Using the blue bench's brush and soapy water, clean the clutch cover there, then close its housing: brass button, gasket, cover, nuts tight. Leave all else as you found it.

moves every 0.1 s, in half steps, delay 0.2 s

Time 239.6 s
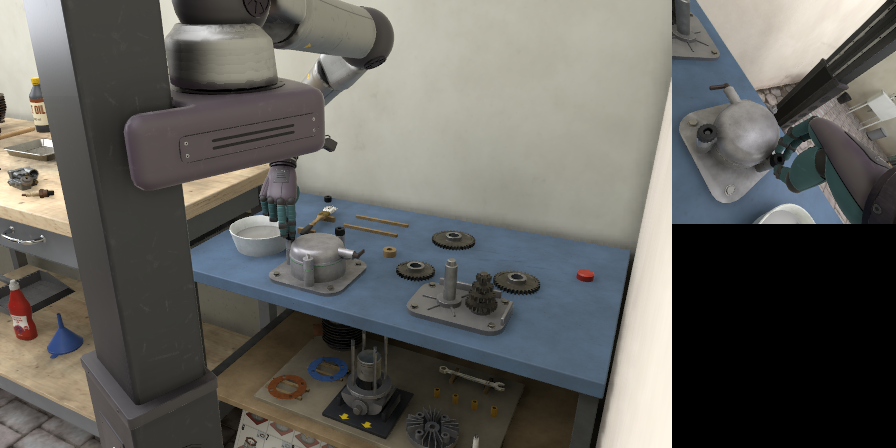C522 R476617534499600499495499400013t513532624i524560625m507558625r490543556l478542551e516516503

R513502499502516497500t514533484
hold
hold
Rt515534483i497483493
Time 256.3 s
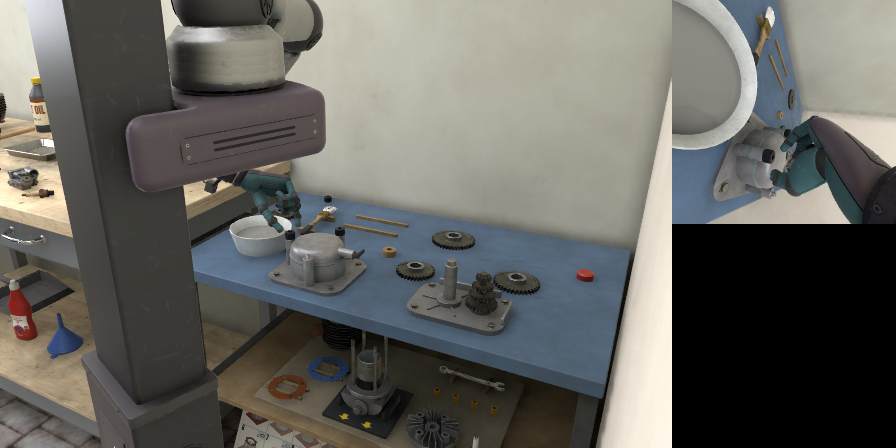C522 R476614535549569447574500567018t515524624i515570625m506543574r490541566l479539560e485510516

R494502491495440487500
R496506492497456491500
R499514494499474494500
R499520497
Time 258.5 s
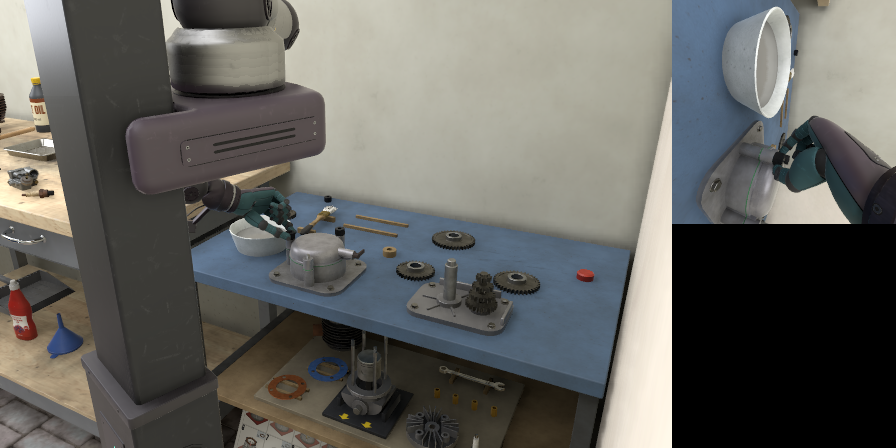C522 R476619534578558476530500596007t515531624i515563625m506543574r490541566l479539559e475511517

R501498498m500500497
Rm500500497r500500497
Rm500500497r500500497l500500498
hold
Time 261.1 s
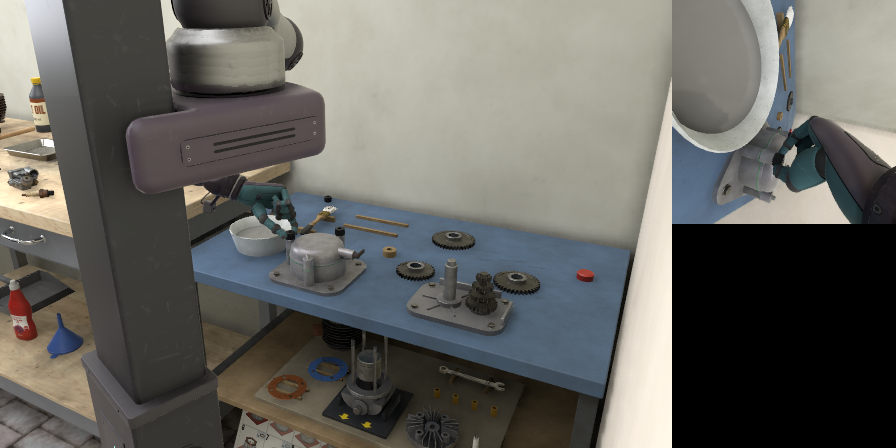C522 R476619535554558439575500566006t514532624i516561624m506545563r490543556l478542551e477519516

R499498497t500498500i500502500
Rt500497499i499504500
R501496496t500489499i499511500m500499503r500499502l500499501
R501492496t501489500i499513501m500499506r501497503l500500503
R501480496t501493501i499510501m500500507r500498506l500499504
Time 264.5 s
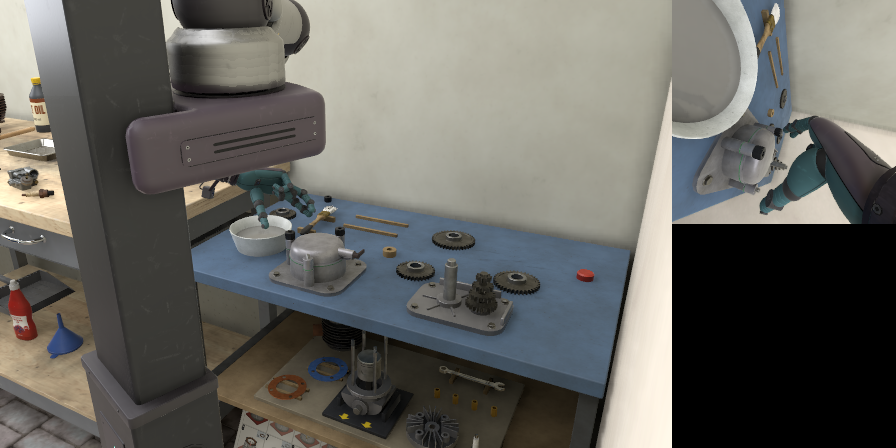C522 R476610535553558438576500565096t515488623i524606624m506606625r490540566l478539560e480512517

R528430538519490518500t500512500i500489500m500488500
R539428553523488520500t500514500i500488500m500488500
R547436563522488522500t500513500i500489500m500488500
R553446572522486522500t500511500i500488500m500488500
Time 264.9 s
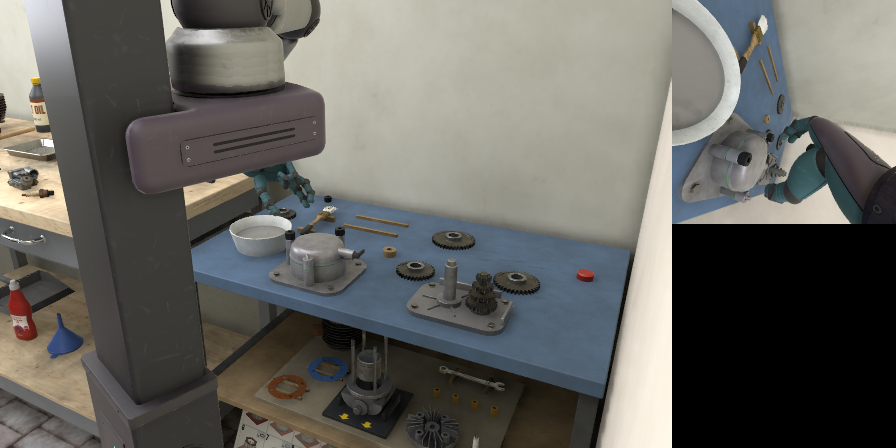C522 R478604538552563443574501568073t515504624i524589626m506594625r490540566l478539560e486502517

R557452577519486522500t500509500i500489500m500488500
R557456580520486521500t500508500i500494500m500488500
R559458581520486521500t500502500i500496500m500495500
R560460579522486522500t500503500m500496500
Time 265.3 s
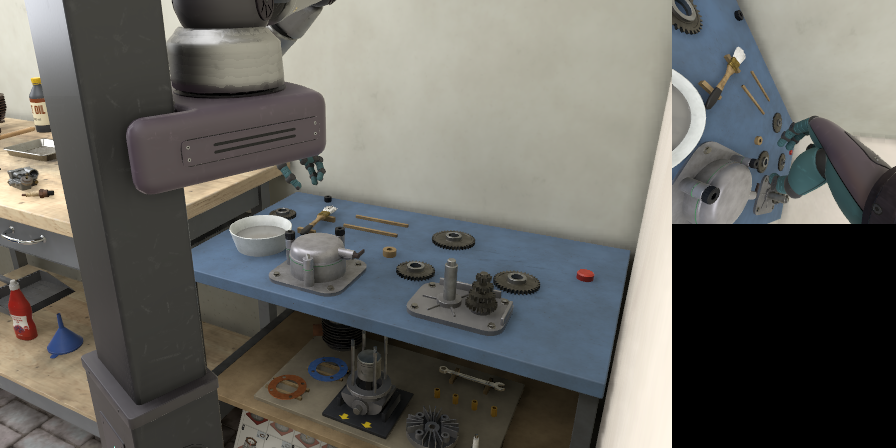C522 R487593551546578457568501574040t515520624i524573626m506576625r490540566l478539560e498490514

R560460579522486522500t500502499i499496499m500498499
R560458579522486522500t501510498i499494499m500495499r500500498l501500498
R558458578520486521500t500503500i500498500m500498500r500501500l501500500
R558458578520486521500t501507499i500497499m500497499r500500498l500500498
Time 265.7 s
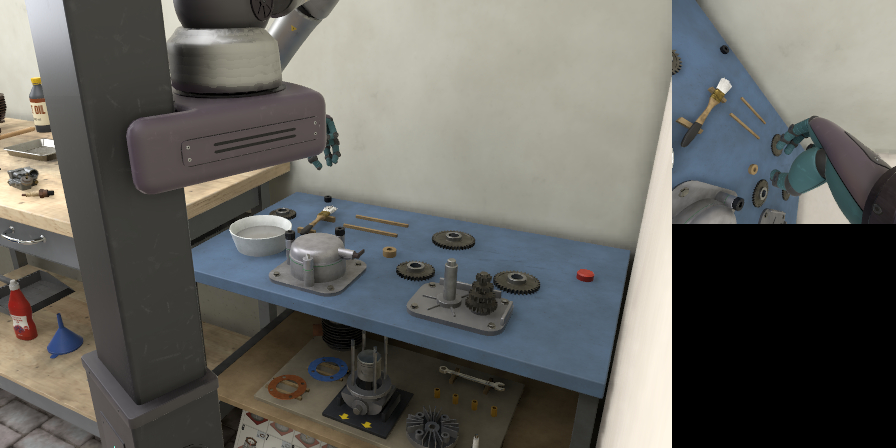C522 R497587566539587470561500579030t515524624i524568626m506569625r490540566l478539560e508482509

R561460577520488521500t500496501i500503500m500502500r500500501l500500501
R561460577522488522500i500503500m500502500
R560458579522486522500m500502501
R560458579522486522500
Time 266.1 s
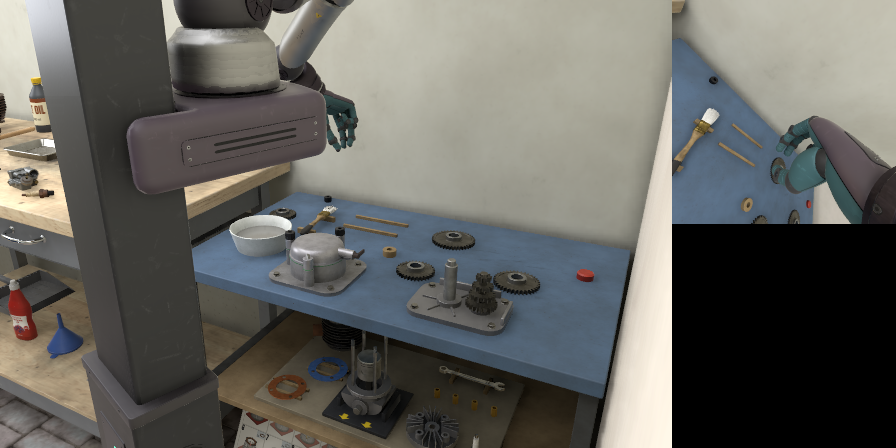C522 R507581581529594483555498584020t516530623i523565624m506566624r490540565l479539558e516479503

R560460579520486521500e539522478
R559462576519486522500
R556464574520488521500
R551468564518490520500
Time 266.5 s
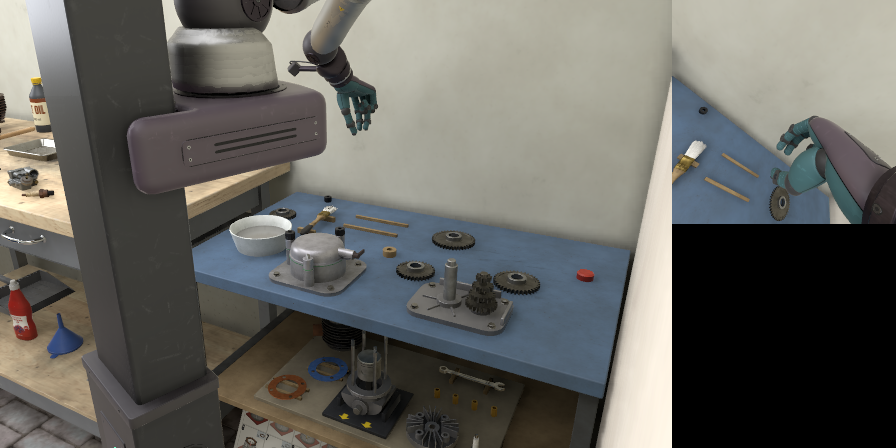C522 R517574595518598496549494587028t515526624i523568625m506568625r490540566l479539560e523480499

R541474550514492515500
R526482532510494509500
R515488517507496504500
R506492506
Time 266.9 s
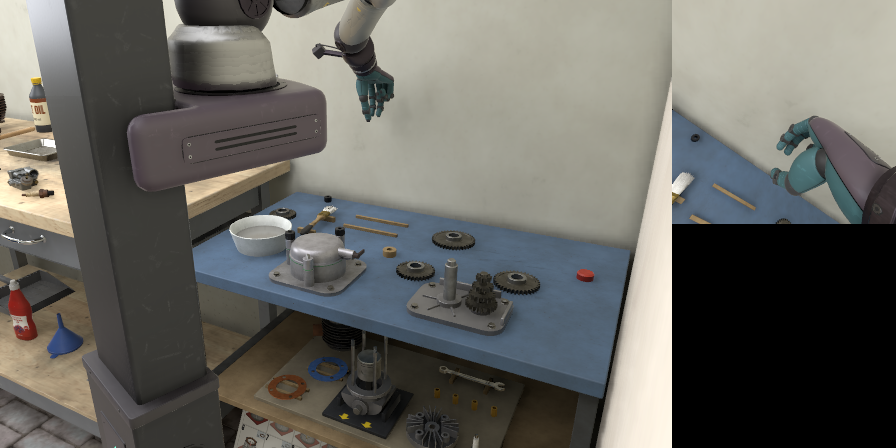C522 R525569607507600506544491589028t515526624i523568625m506568625r490540566l479539560e527485497

hold
R501496498
hold
R499498497
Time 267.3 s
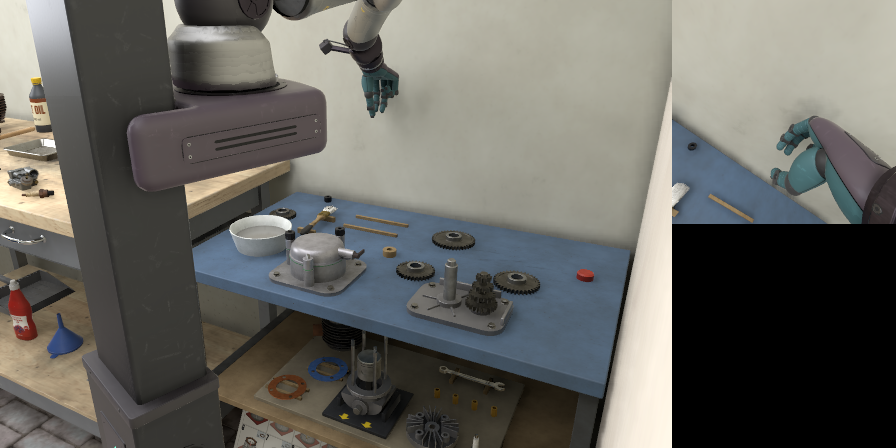C522 R528568611504599509542490590028t515526624i523568625m506568625r490540566l479539560e527487497

hold
B499503500
B495513500
B490527500
R493498500500500500500 B485541500
B482550500
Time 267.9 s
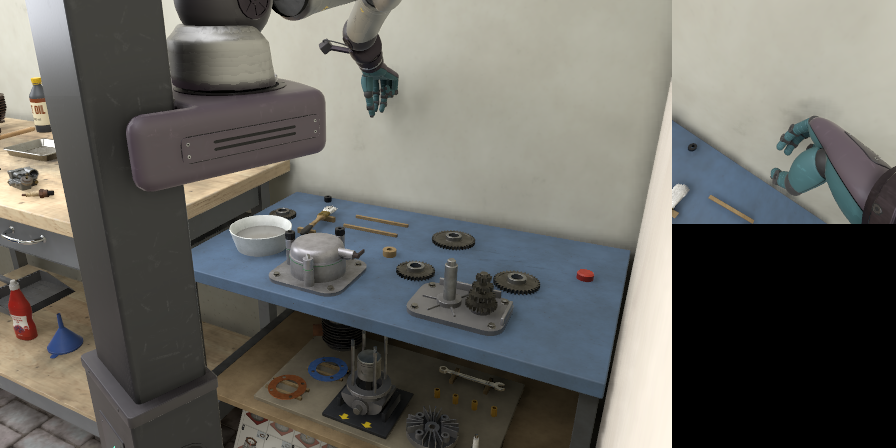C522 R527567611504599510542489590028t515526624i523568625m506568625r490540566l479539560e525487498

R494500501 B480555500
B480554500
B481549500
B485540500
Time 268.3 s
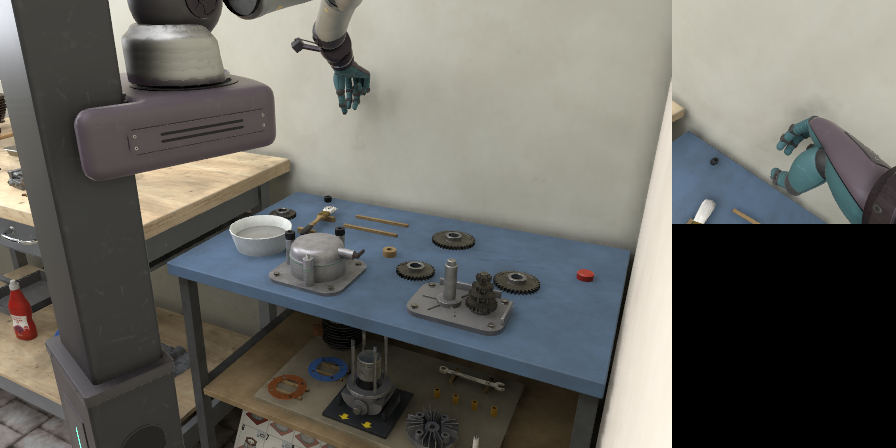C522 R507567622504599510542490590028t515526624i523568625m506568625r490540566l479539560e507487508

B490528500
B495514500
hold
hold
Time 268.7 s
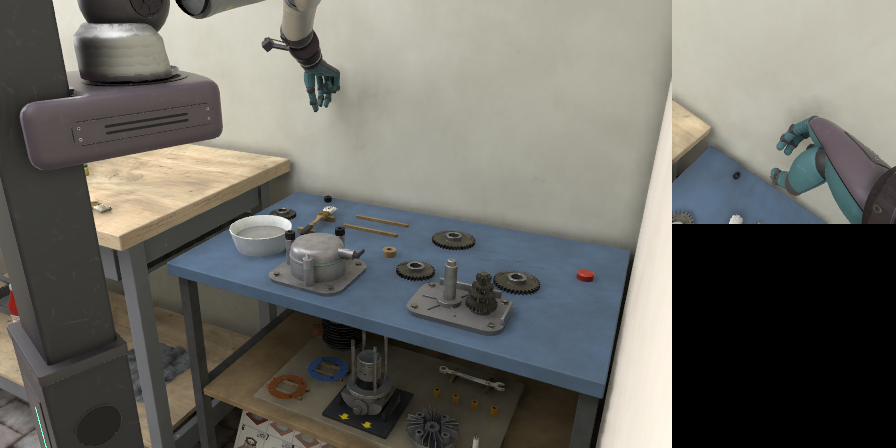C522 R490568631504599509542490590028t515526624i523568625m506568625r490540566l479539560e491487517

hold
hold
hold
hold
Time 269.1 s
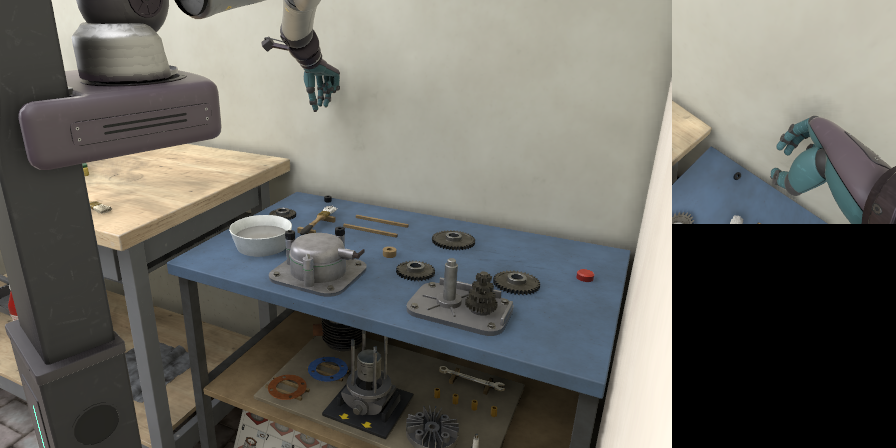C522 R491567631504599510542490590028t515526624i523568625m506568625r490540566l479539560e490487517

hold
hold
R499498497
R499504497e499510502
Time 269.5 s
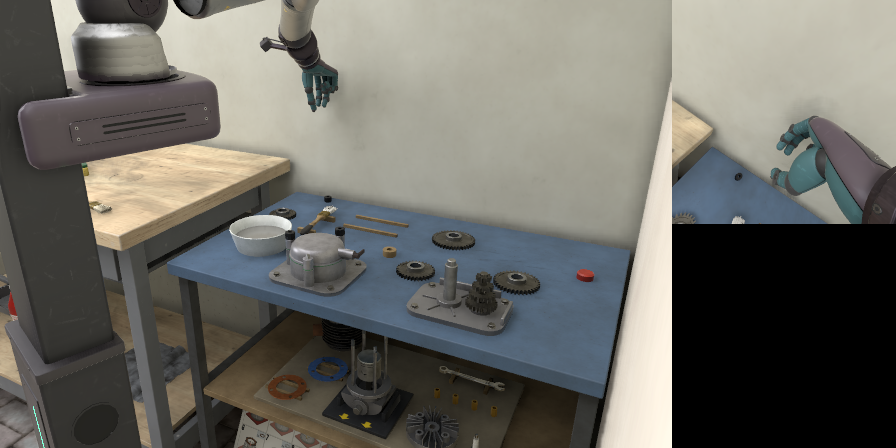C522 R490568631504599510542490590028t515526624i523568625m506568625r490540566l479539560e490487517

R498516496e499520502
R498528496e499534502
R499540497e497544501
R499550497e498556503
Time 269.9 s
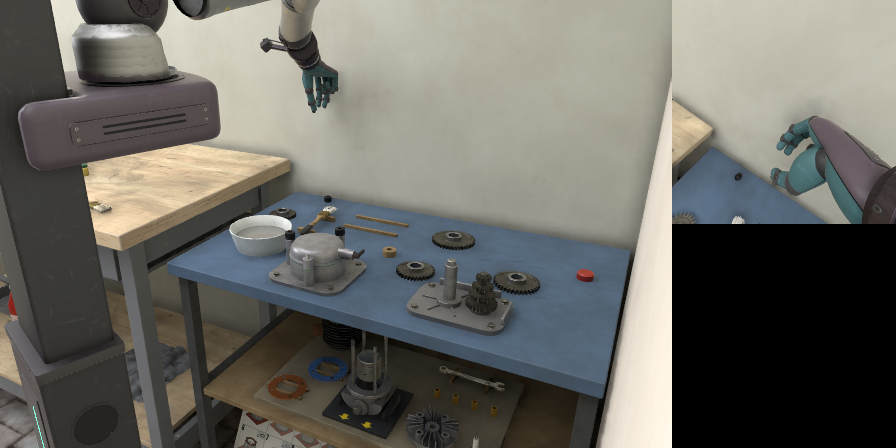C522 R490569631504599510542490590028t515526624i523568625m506568625r490540566l479539560e490488517

R499560497e498562503
R501558496e498560503
R501556496e498558503
R499552497e498558503
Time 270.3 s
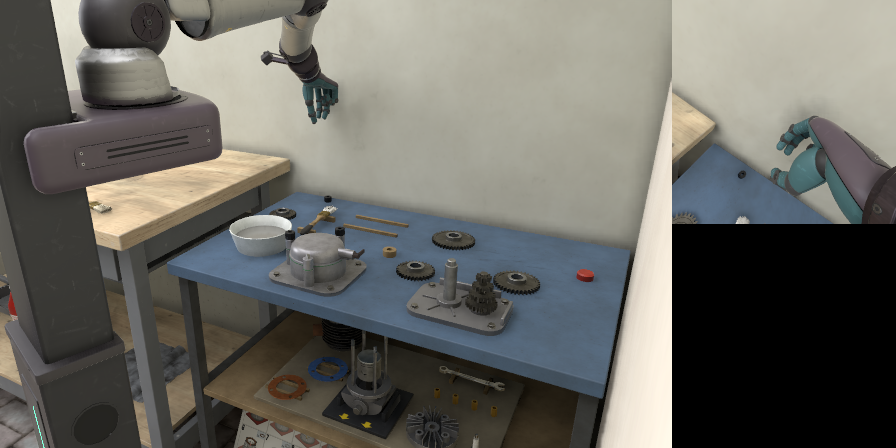C522 R490577631504599510542490590028t515526624i523568625m506568625r490540566l479539560e490496518

R498552496e499556502
R498546496e499552502
R499546497e499552502
R501542496e499548502
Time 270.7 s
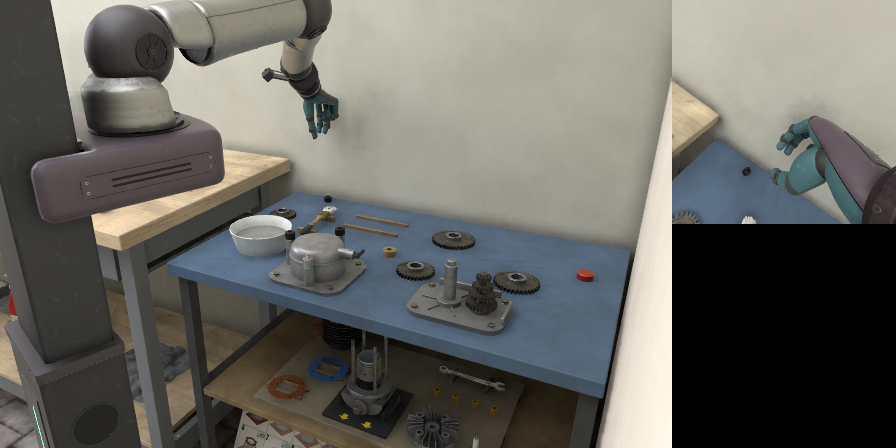C522 R490586631504599510542490590028t515526624i523568625m506568625r490540566l479539560e489506518

R501546496e499552502
R499550497e498554499
R499552497e499558502
R499548497e499554502
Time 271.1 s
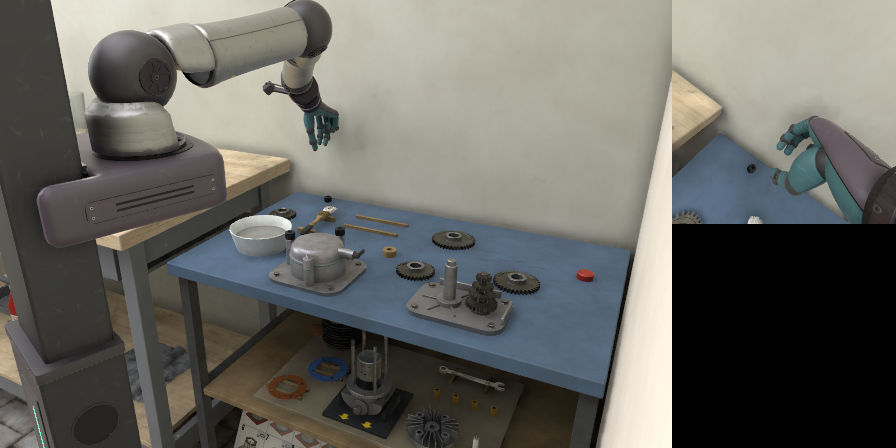C522 R490595631504599510542490590028t515526624i523568625m506568625r490540566l479539560e490514518

R499544497e499550502
R499542497e499548502
R499540497e499546502
R499540497e497542501
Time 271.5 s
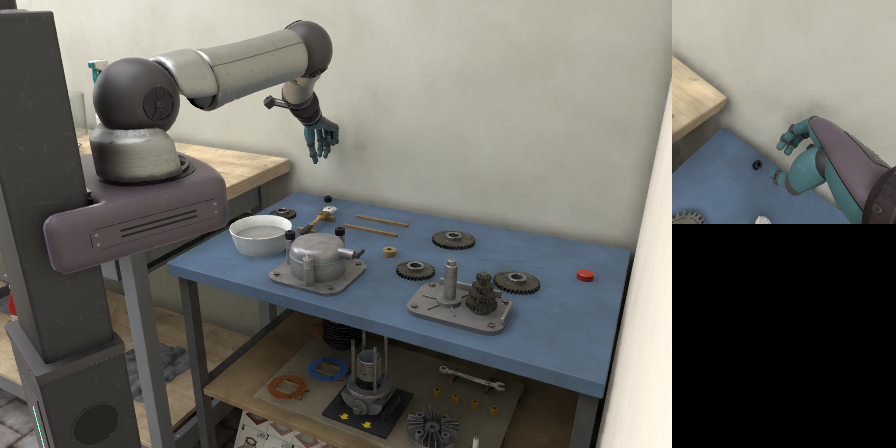C522 R490604631504599510542490590028t515526624i523568625m506568625r490540566l479539560e490523518

R499542497e497546501
R499546497e499554502
R498550496e500556500
R501548496e500554500
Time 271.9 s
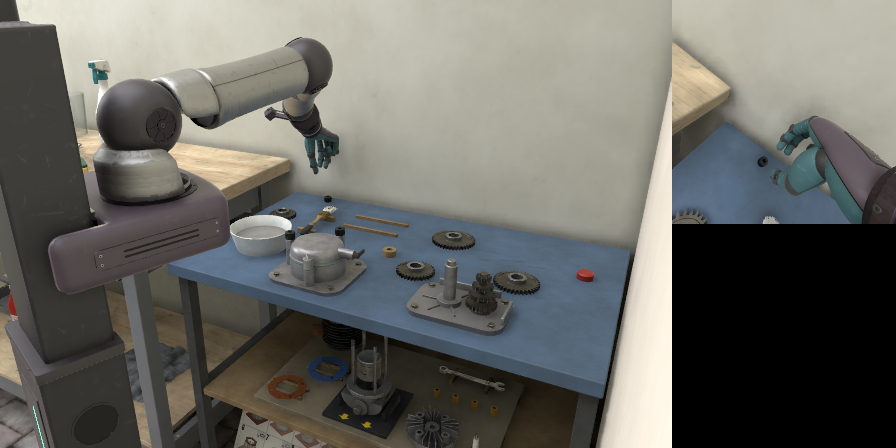C522 R490612631504599510542490590028t515526624i523568625m506568625r490540566l479539560e489530518

R501542496e500550500
R499532497e500542500
R499518497e500530500
hold
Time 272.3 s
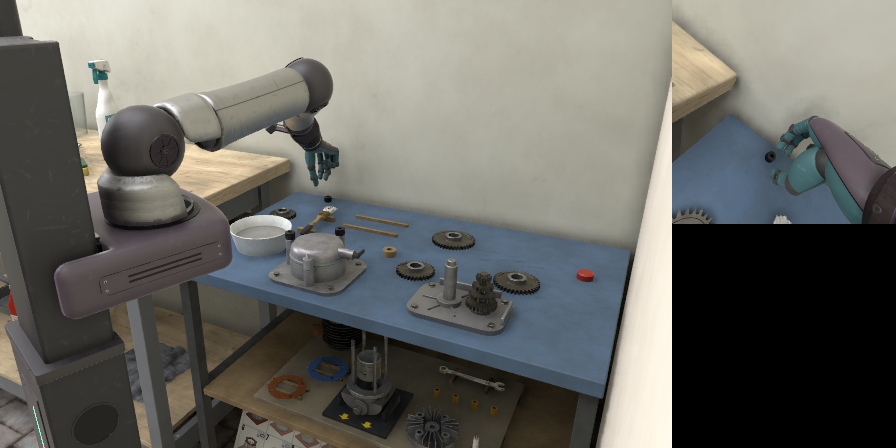C522 R490620631504599510542490590028t515526624i523568625m506568625r490540566l479539560e490539518

hold
hold
hold
R507508504
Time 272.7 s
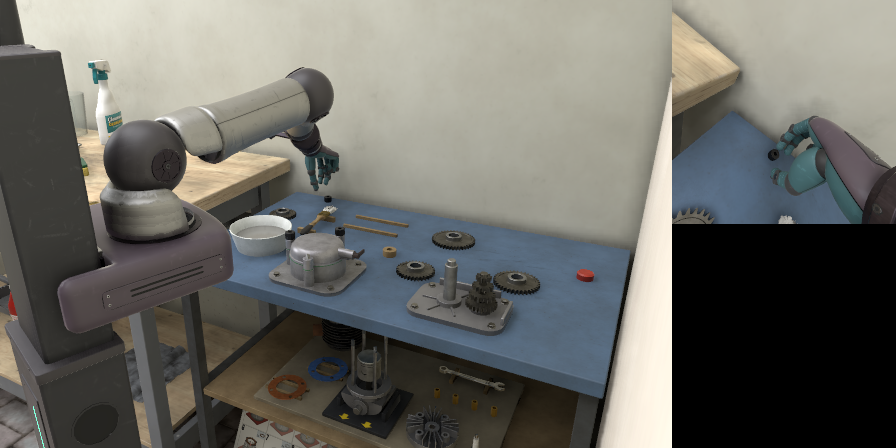C522 R490623631504599510542490590028t515526624i523568625m506568625r490540566l479539560e490542517

R513518513500502500500
R522528522501504498500
R525534527501506498500
R523532523
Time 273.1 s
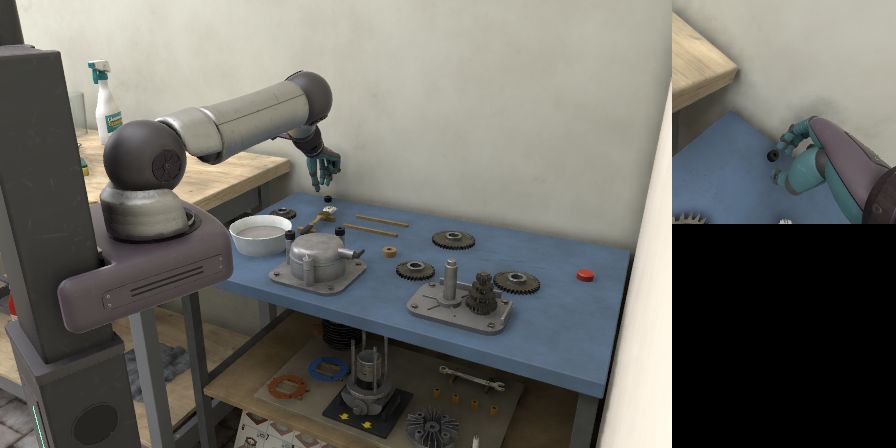C522 R491624632504599509543490590028t515526624i523568625m506568625r490540566l479539560e489544518

R514530515
R508526506
R508528503m500505501
R506528502m500507501
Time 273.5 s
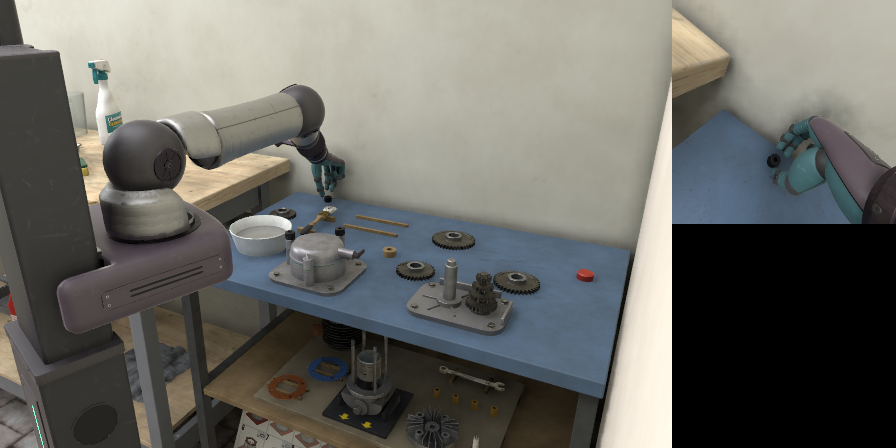C522 R494629636505599510545489589025t515526624i523568625m506564625r490540566l479539560e486550522

R504524501m501509501
R506516499492502504500m501511502
R504516498486502507500m501513502
R503516495479500510500m501514503
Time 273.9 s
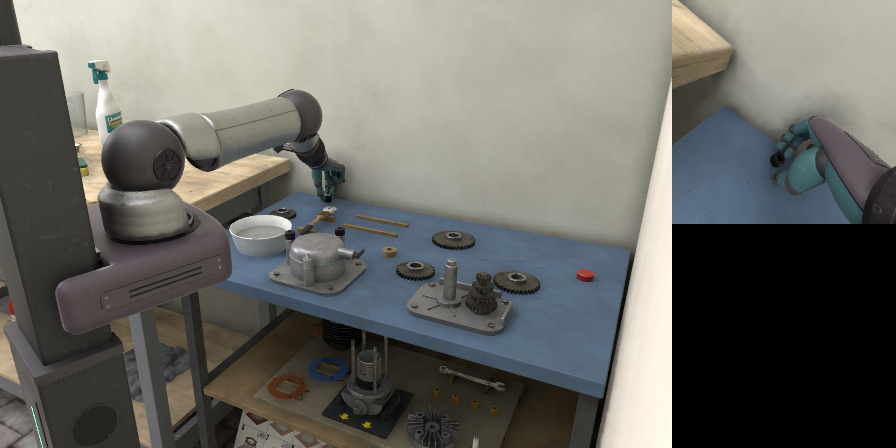C522 R494633637506599512545487588024t515526624i523568625m506561623r490540566l479539560e484553522

R503516495478500512500m500515502
R502518497481498511500m500516502
Rm500516502
Rm500517503
